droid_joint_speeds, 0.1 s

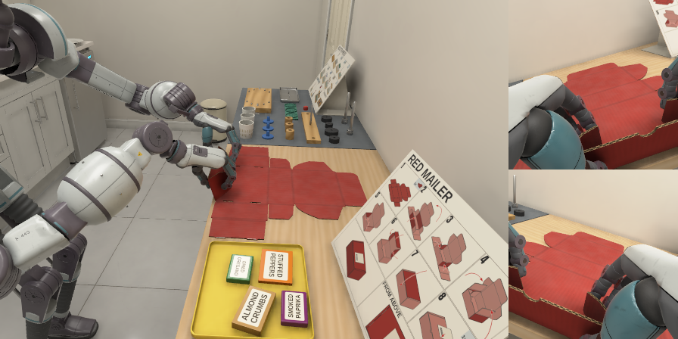R joints 60 39 -41 121 27 -68 58, 714 -66 910, 18 34 -92, 98 4 21, 34, tips 21 30 153, 30 94 155, 6 74 155. L joints 63 44 -46 122 26 -66 66, 712 84 911, 20 -35 -92, -98 -2 -21, 30, tips 21 -35 153, 30 -91 154, 6 -79 154. Torso joints 440. Base. Camera 847 -1011 1460, -3 88 -47, 100 4 3

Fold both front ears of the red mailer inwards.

[0.00, 0.00, 0.00, 0.00, 0.00, 0.00, 0.00, 0.83, 0.000, 0.050, -0.020, 0.000, -0.034, -0.010, 0.000, -0.025, -0.009, -0.01, 0.00, 0.00, 0.02, -0.02, -0.01, 0.01, 0.92, 0.009, -0.016, -0.004, 0.000, 0.016, -0.001, 0.000, 0.011, -0.004, 0.000, 0.000, 0.000, 0.00]
